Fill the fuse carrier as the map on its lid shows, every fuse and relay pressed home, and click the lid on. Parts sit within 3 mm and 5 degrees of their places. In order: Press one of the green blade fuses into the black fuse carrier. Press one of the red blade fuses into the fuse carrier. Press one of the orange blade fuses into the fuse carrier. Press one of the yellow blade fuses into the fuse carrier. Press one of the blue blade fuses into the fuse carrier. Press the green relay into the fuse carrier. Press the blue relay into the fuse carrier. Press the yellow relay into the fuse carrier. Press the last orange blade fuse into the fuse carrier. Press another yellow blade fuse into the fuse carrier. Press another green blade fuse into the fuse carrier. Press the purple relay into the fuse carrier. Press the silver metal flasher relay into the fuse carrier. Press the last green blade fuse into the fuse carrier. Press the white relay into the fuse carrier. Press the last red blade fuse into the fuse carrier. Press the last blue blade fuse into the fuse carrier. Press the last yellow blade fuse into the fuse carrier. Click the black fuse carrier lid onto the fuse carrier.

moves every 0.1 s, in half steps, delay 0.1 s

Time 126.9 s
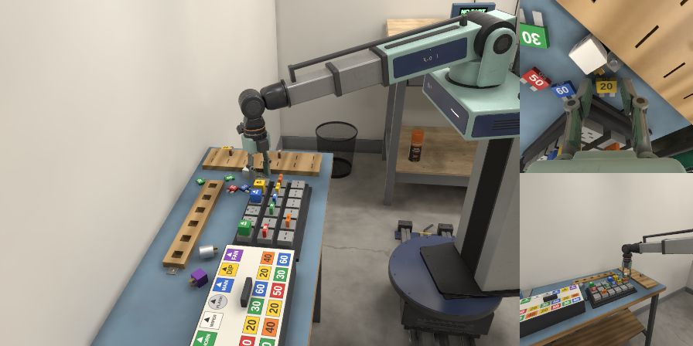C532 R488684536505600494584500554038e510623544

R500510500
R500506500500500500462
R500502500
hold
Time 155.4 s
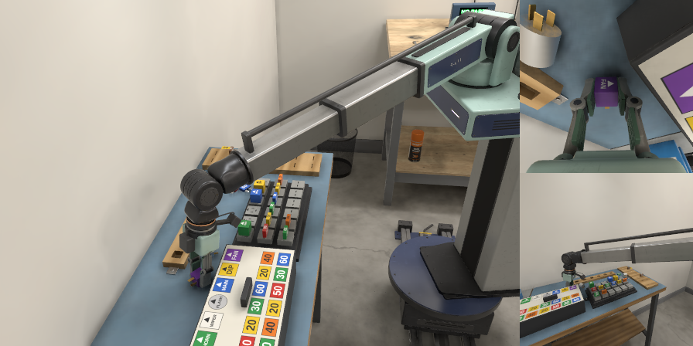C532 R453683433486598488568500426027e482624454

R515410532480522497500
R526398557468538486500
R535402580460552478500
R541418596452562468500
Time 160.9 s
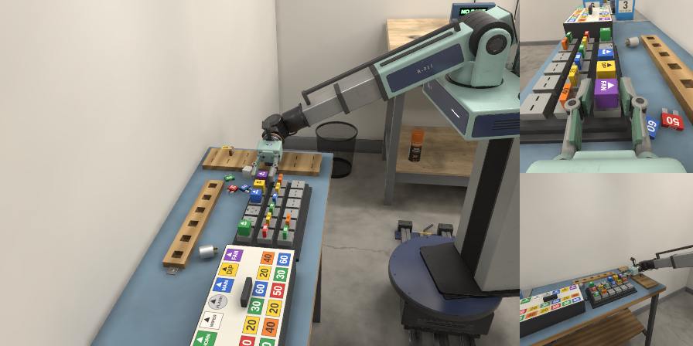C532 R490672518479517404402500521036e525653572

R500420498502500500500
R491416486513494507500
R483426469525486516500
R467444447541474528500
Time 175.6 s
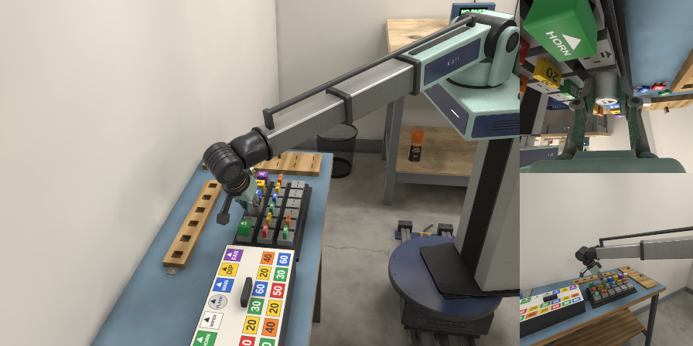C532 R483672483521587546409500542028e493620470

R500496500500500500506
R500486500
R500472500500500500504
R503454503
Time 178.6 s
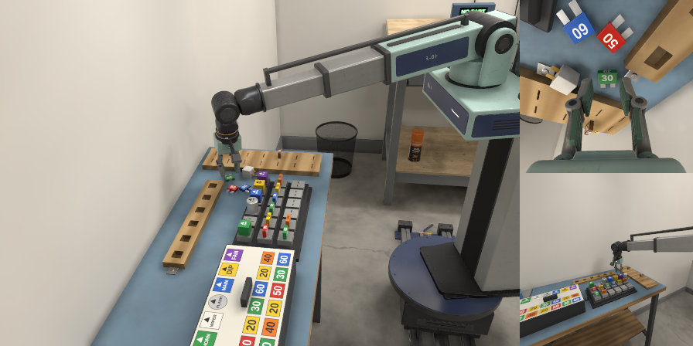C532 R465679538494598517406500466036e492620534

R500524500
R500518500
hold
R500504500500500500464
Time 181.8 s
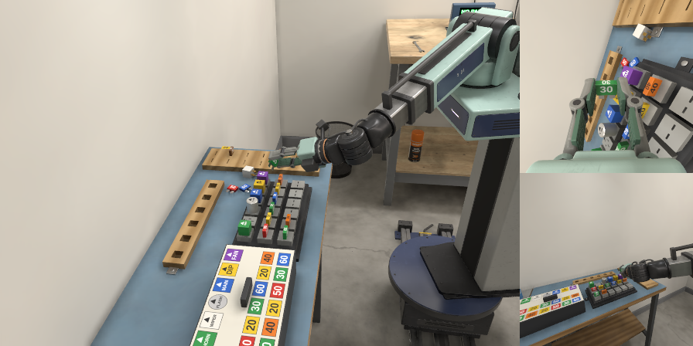C532 R504655508415533541550576542028e573630501

R551524465606444484500
R549532464606448486500
R544544469596454485500
R535552473583462489500
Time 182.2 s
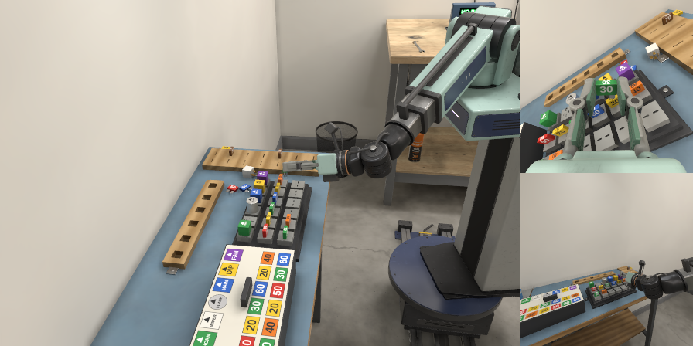C532 R512659503406520528534533588028e584639503

R523552483558474491500
R512546491535486492500
R505530495
hold
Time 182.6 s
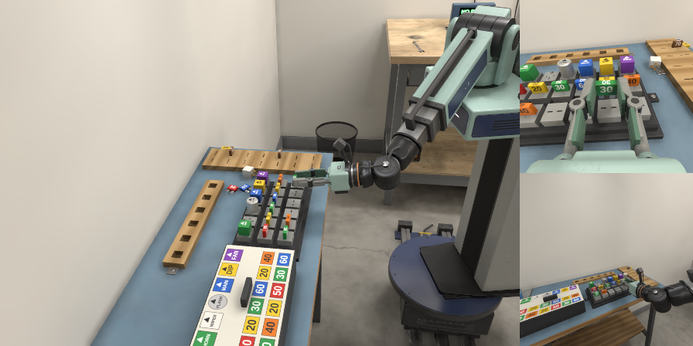C532 R516666500403516521521503598028e587645504

hold
R500502500500500500500
hold
hold
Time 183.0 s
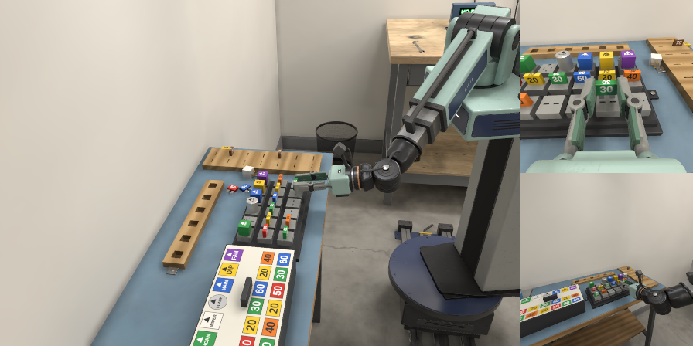C532 R516668500404517520521500598028e587647504

hold
R502504500500500498500
R501508502
R501510502
R500512502
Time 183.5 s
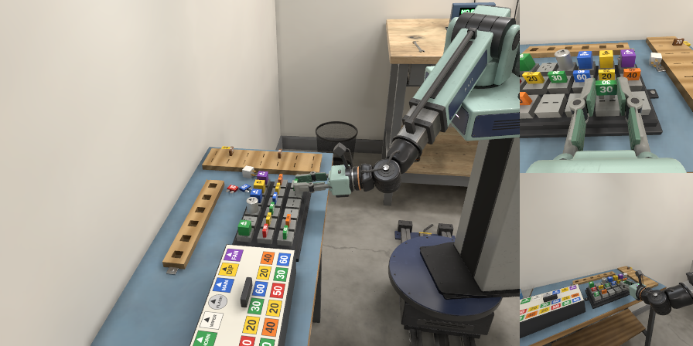C532 R517669500404518520521500598028e587647504

R500512500
R500514500
R500516500
R500520500499500498500
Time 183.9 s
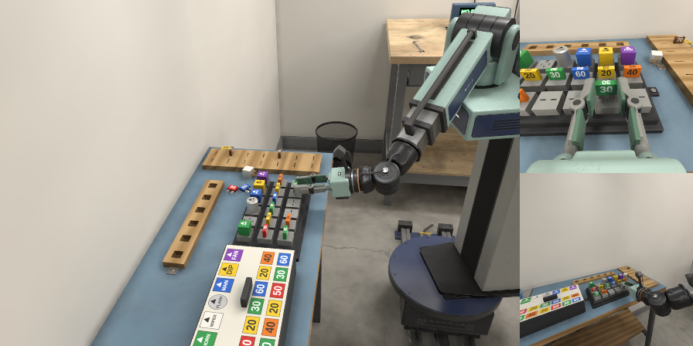C532 R517671500404517520521500598028e587649504

R500524500499500496500
R500526500498500491500
R500528500
R500532500496500489500
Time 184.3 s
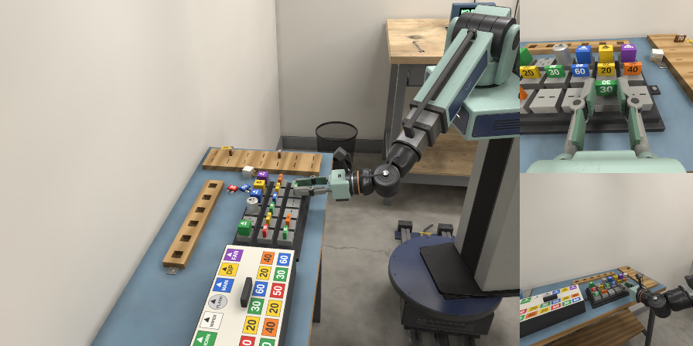C532 R517672500403517520520500598028e587650504

hold
R500524500498500489500
hold
R498502500500500500500
hold
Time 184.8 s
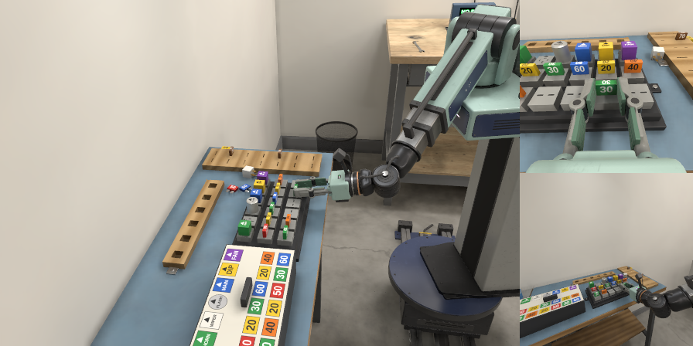C532 R517673500404518520520500598028e587651504

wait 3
R498506500500500498500
R498508500
R498504500
R498500500
R498500500500500500500
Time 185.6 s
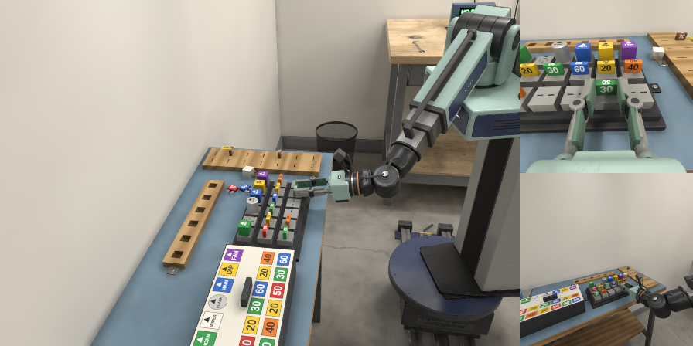C532 R517673500404517520520500598028e587651504

hold
hold
hold
R498500500500500500510
R498500500500500500505
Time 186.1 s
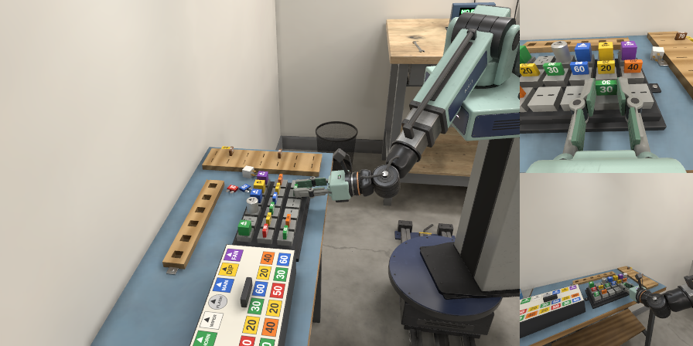C532 R517673500404518520520500598028e587651504

R498488500
R498468501498500500510
R495434505493500496500
R489404514481504492500
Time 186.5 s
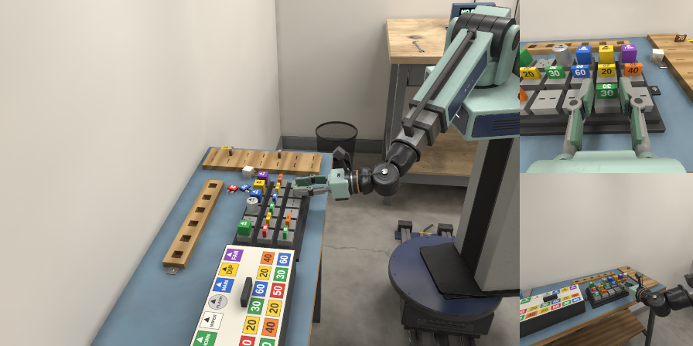C532 R516671500404518520520500598040e587649504

R477396529461510481500
R463404545441516472500
R452424555428524465500
R448442558421530461500
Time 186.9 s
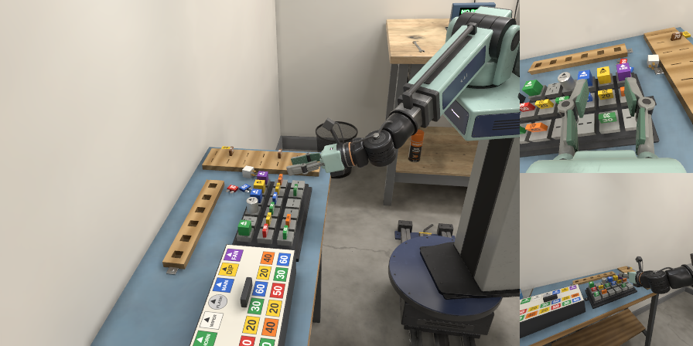C532 R512655505408533520527518594048e584631508

R447458560419536459500
R445470559422542457500
R445482559424548456500
R445490559428554455500
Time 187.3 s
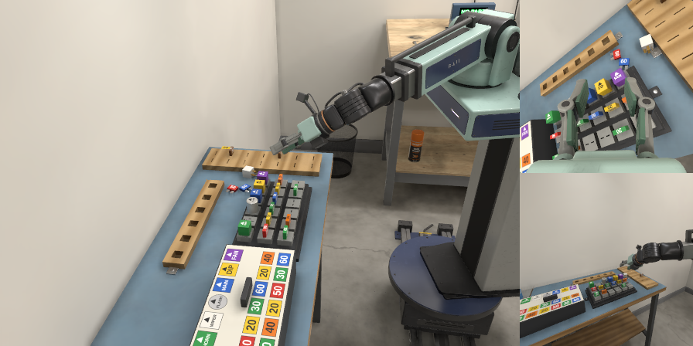C532 R503648515423561517552546572048e570612517

R445500559435560454500
R445508559440564451500
R445518559446568450500
R443526561450570449500
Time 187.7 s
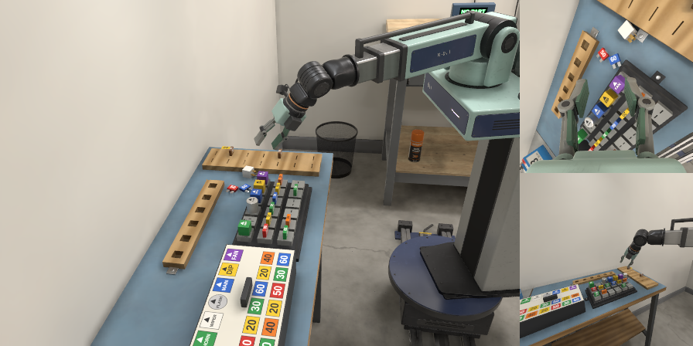C532 R493648525451586511585545526048e544599528

R445540561457572449500
R445552561463572448500
R448574558471572450500
R451592552478566452500
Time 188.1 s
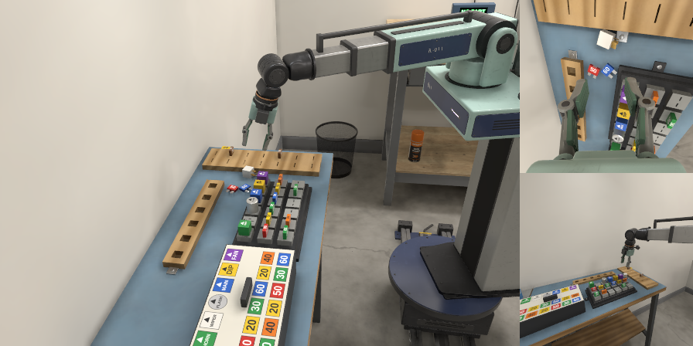C532 R485655534477597505596524486048e526598536

R462604540486552462500
R475606529492538471500
R488588518495522485500
R494562509
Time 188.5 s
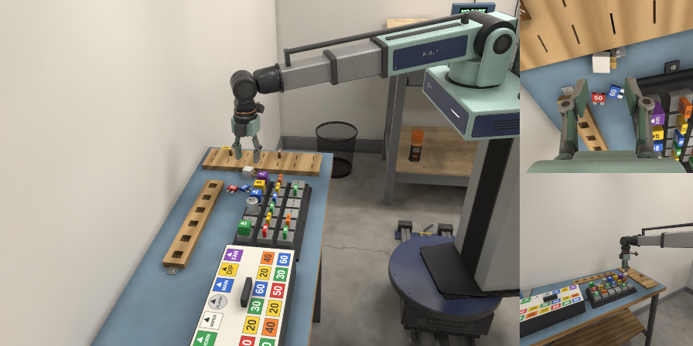C532 R479672540499600500590501457048e504613544

R497536503
hold
hold
hold
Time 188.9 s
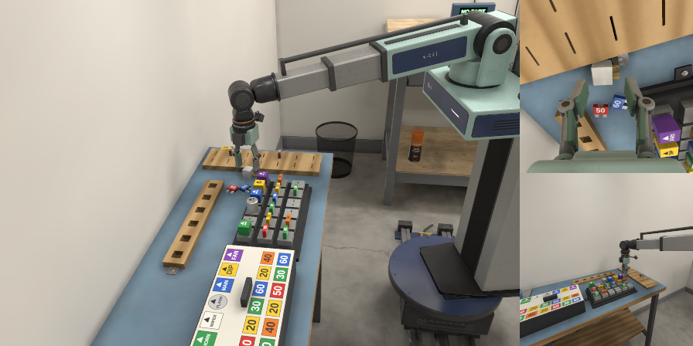C532 R479677541500600500590500455048e503617545

hold
R502506500
R502514500
R501524502
R501532502
R501534502
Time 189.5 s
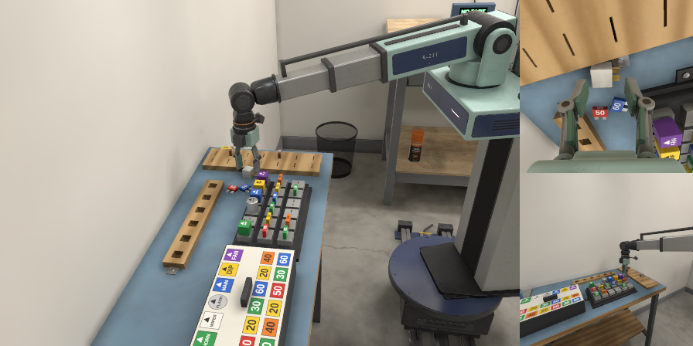C532 R479679541500600500590500456048e503619545

R502530500
R500524500
R500516500
hold
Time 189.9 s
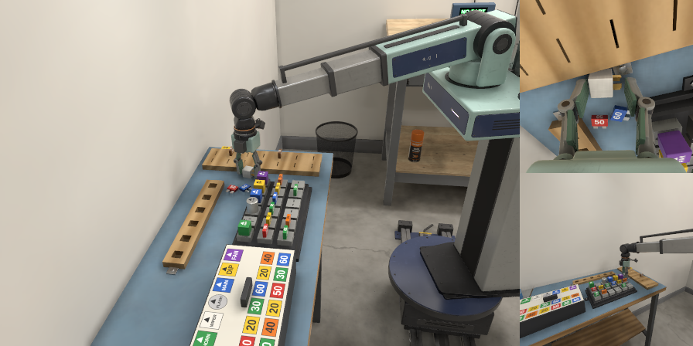C532 R479684541500600500590500456048e503623545

R500504500500500500460
R500500500500500500460
R500500500500500500460
R500500500500500500460
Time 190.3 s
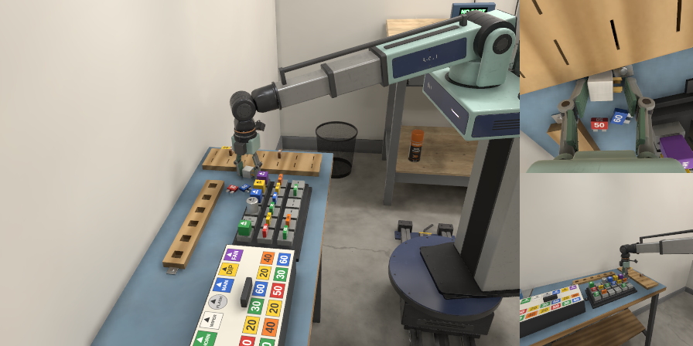C532 R479685541500600500590500456041e503623545

R498502500500500500490
R500502500500500500490
R500498500500500500490
R500488500
R499474498500502500500
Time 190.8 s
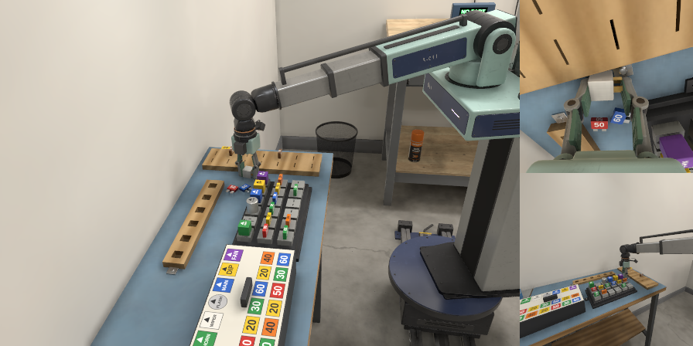C532 R479684541500600500590500456037e503623545

R494458482500516500500
R487450460500534500500
R477454431502558500500
R468462408502578500500
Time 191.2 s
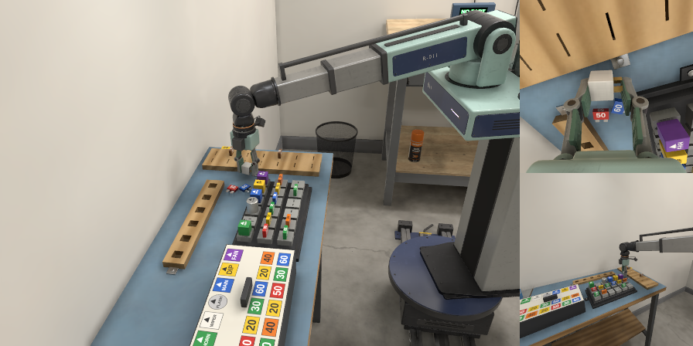C532 R478679539500600500586500450037e503619543

R463476393500590500500
R460490388500598500500
R460506388500598500500
R463520393500594500500
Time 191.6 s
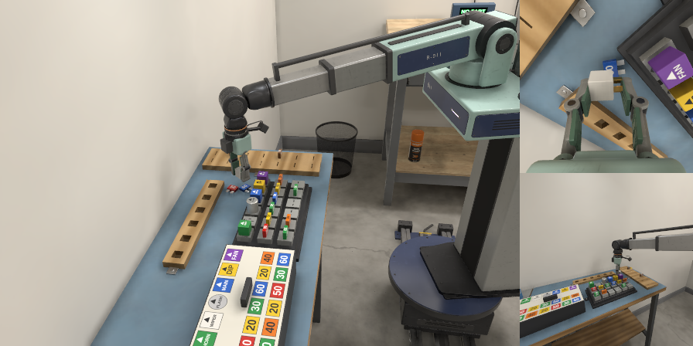C532 R473674524500600500556500417037e497615530

R470538411500576500500
R479550433500558500500
R488552462500534500500
R494544482
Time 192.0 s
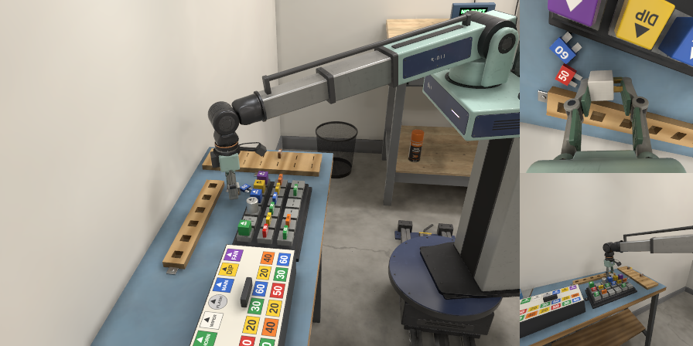C532 R468680507501600501511501401037e491621514

R497526495
hold
R500504500
hold
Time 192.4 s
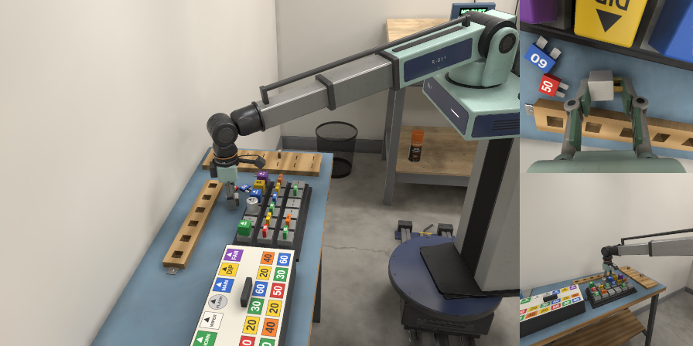C532 R467685506501600501506501400037e490624514

hold
R500502500500500500510
R500502500500500500509
hold
hold
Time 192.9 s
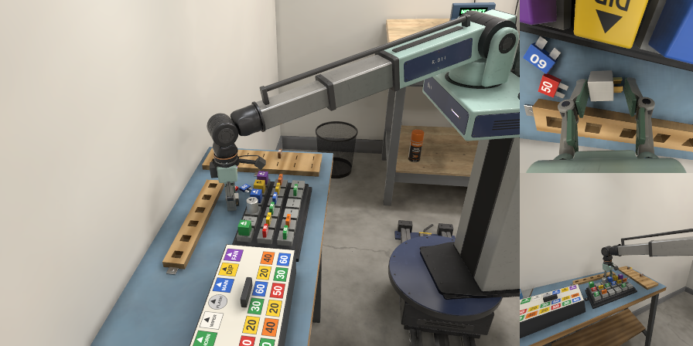C532 R467685506501600501506500400047e490624514

R500492500500500502500
R500480500
R502462500491512502500
R501448502480528499500
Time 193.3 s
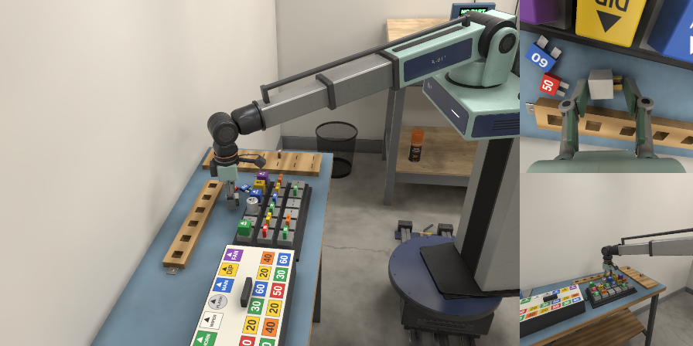C532 R467683506500600500506500400047e491623514

R503444505466550494500
R503450507456566486500
R503462507448576476490
R502472509446580469500
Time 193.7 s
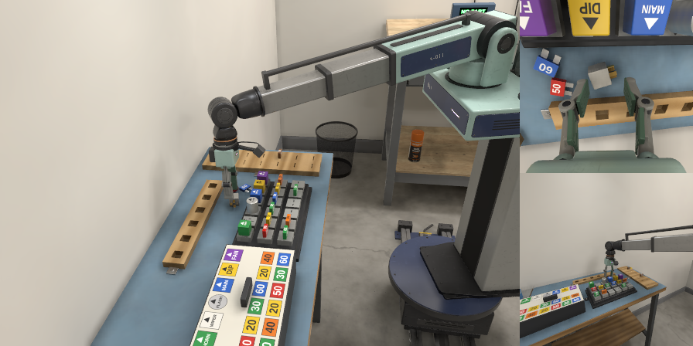C532 R468674507502598479474480406047e491616526

R502478509445580463500
R502484509446578459500
R503490507447576453500
R504496509446574448500
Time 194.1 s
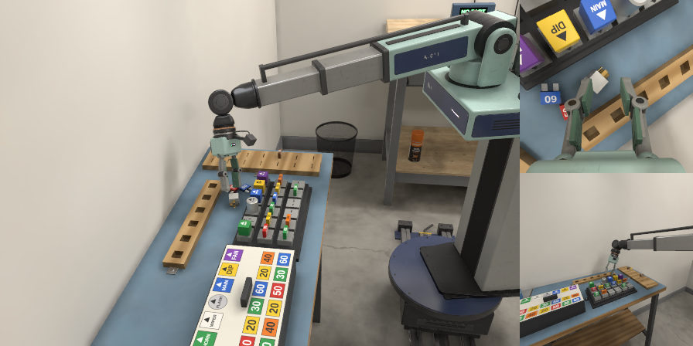C532 R468672508506588452436467431037e489618538

R504500507447570445500
R504504507448566441500
R503512507452558442500
R503516505457548445500
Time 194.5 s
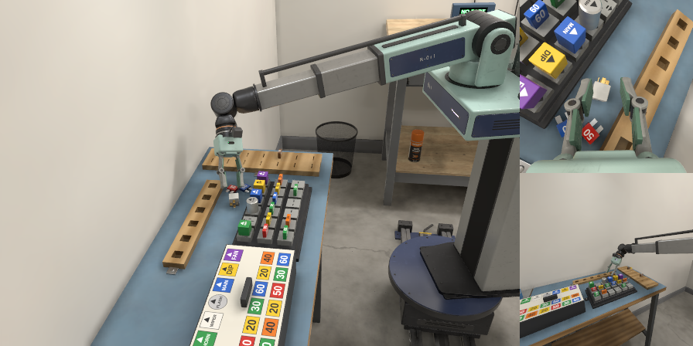C532 R469672509507568427407477470037e489627552

R501520504465536455500
R501522502477524468500
R500520502486514480500
hold
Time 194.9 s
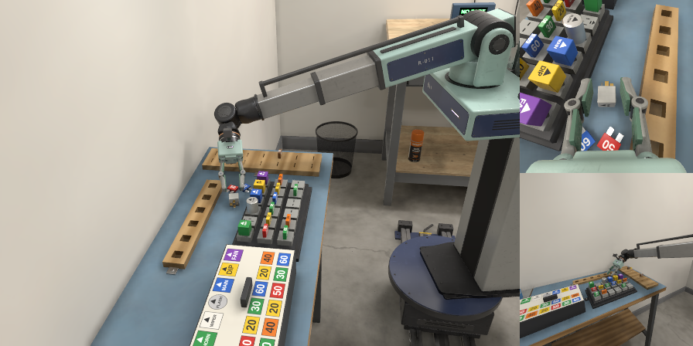C532 R469675510506551414400499493037e490640560

hold
hold
hold
R500506500
R500514502
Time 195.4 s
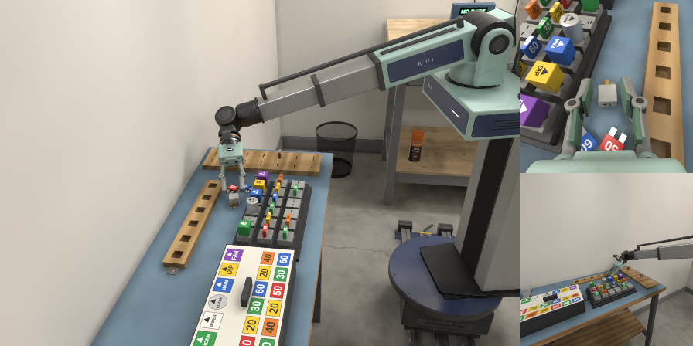C532 R469676510506550414400500494037e490641560

R500526502
R500534502
R500536502
R500534502
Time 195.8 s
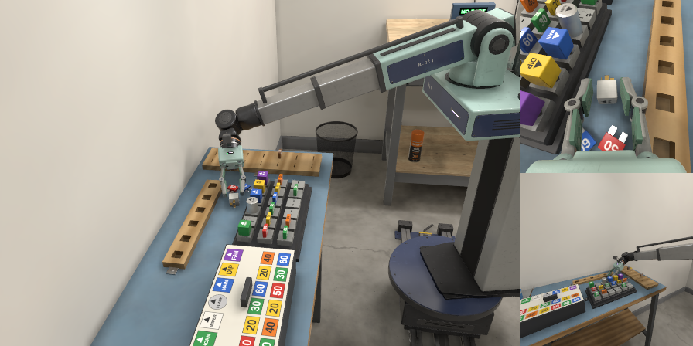C532 R469681510505550414400500494037e490645561

R500526502
R500518500
hold
R500504500502500500463
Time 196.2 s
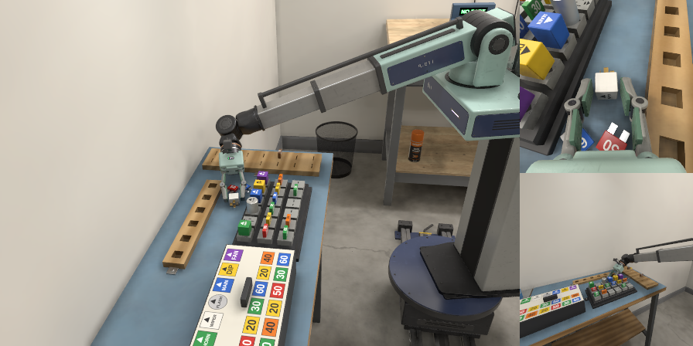C532 R469684510506550414400500494037e490648561

hold
R500500500
R500500500500500500500
R500498500
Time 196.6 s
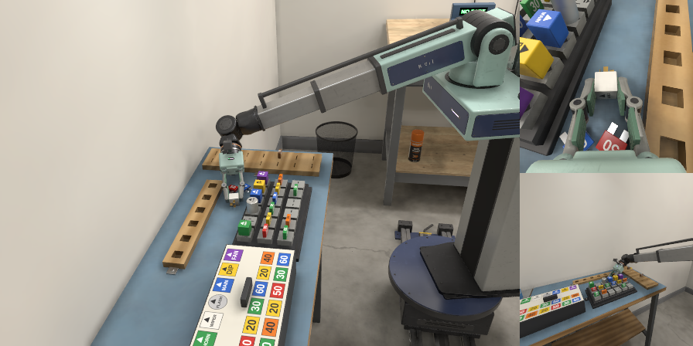C532 R469684510505551414400500494027e490648561

R500486500500500502500
R500468498501498506500
R504440493501492521500
R506416485505482538500
R510408474511468560500
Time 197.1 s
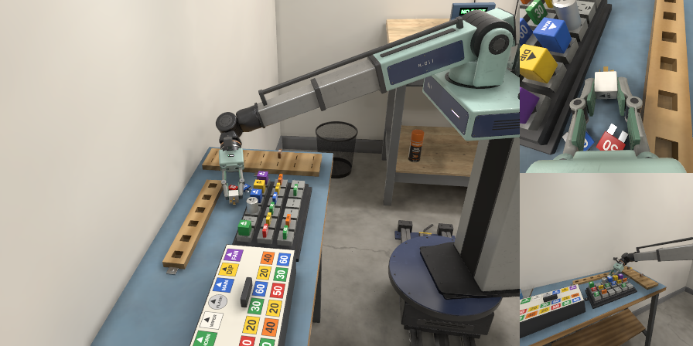C532 R469680510505551414400497493027e490644560

R513410464515456577500
R514424456518446588500
R515438452519438593500
R518450451521434595500
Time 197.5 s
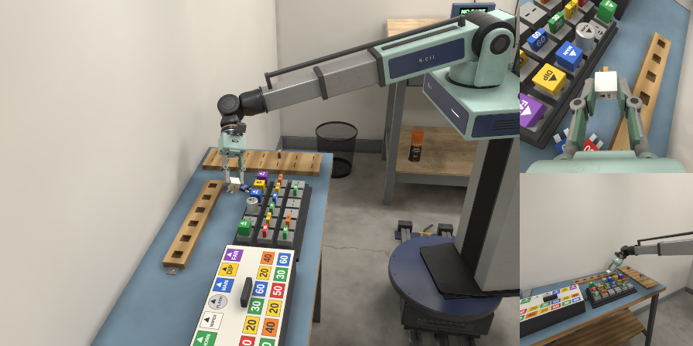C532 R471666505502558419412462471027e494628554

R518460451521430593500
R518466449522426591500
R516472448524424590500
R516478448525422588500
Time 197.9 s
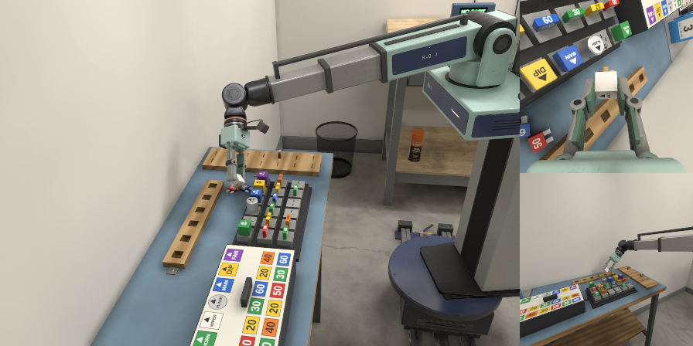C532 R474658496498568427465431437027e500615541

R518484449525420586500
R518488451526418584500
R518494449526414582500
R518500449529412579500
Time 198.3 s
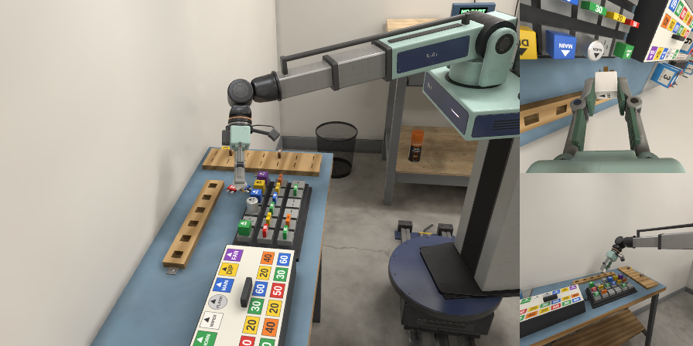C532 R477656488494576435529439426027e505610530

R518506449529410577500
R516514448530410573500
R516524450529412568500
R514538456526422555500
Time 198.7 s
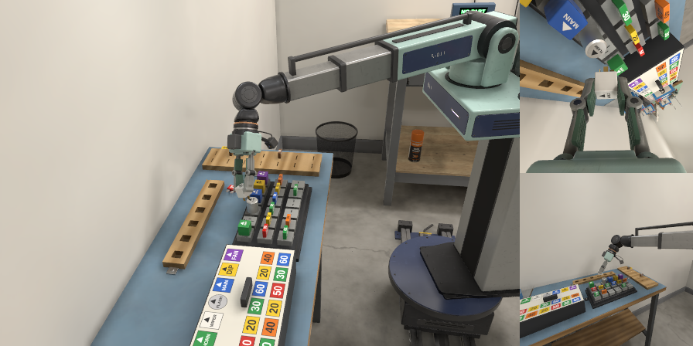C532 R479656481491581443576469443027e508608521

R513550464523434542500
R507550477516456526500
R505544489509476512500
R503528497505490503500
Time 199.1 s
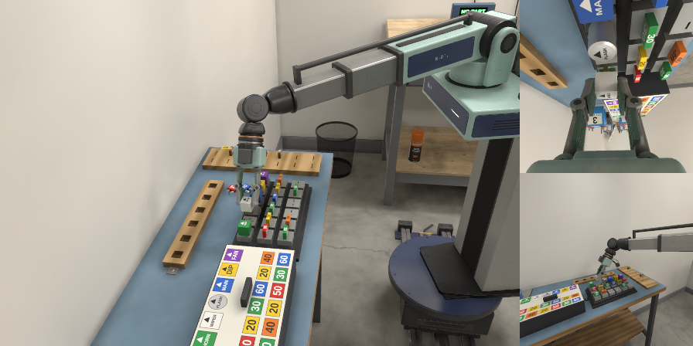C532 R481664474489586450597499477027e511613512

hold
R500504500
hold
hold
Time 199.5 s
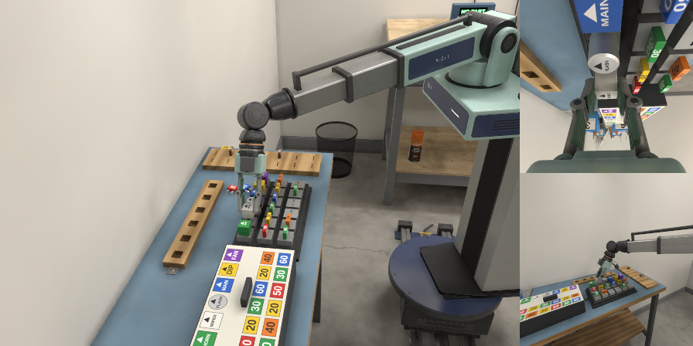C532 R482667474490587451598500479027e511615511

R500504500498500500500
R500508502
R500512502498500501500
R500512502
R500512500
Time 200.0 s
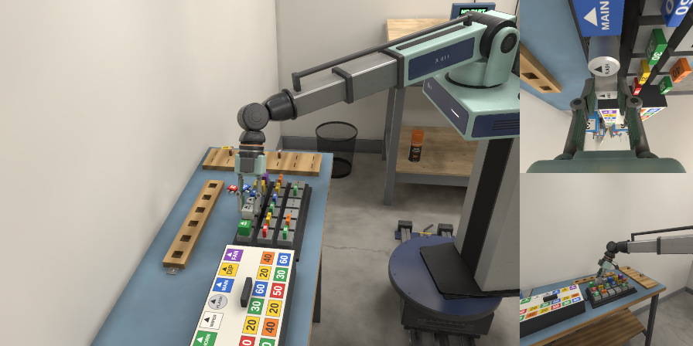C532 R481668474490586451598500479027e510616512

R500514500
R498516500
R500518500
R500524500
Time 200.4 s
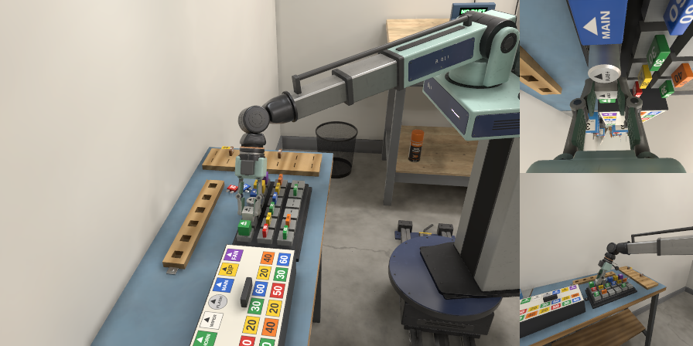C532 R481670474489586450598500479027e511618512

R500530500502498499500
R500536500
R500540500507498497500
R500538500
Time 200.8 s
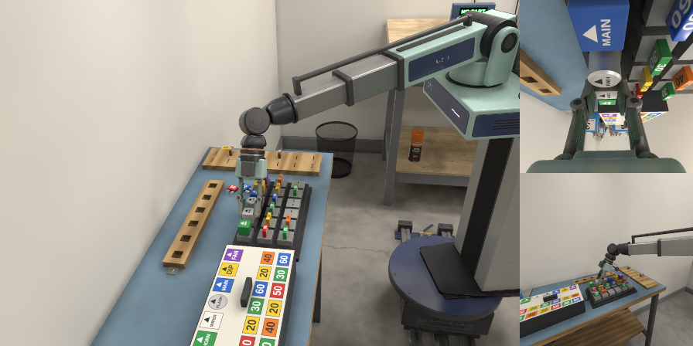C532 R481671474489585449598501479027e511619512

R500534500507500497500
R496504499500500500500
hold
hold
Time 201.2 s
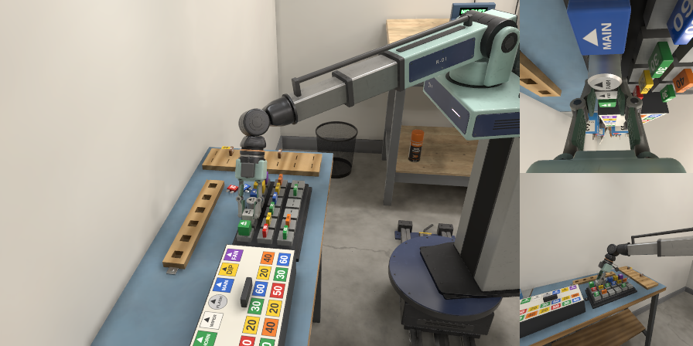C532 R481671474489586449598500479027e511619512

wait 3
R498502500
hold
R500504500
R500508500
R498504500
R498500500
R498498500
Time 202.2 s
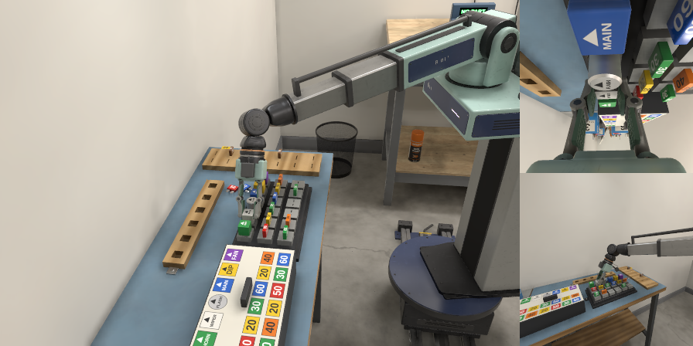C532 R481671474489586449598500479027e511619512

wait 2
R500500498500500500510
R500498500500500500505
R500486500
R500470500500500500504
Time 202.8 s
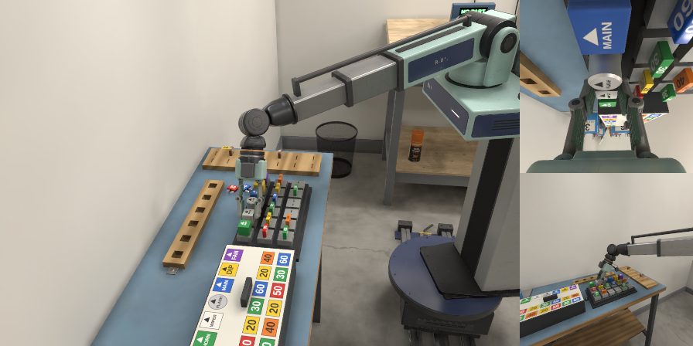C532 R481671474489586449598500479032e511619512

R500444500
R500424502
R496420516505502497500
R489426537510506494500
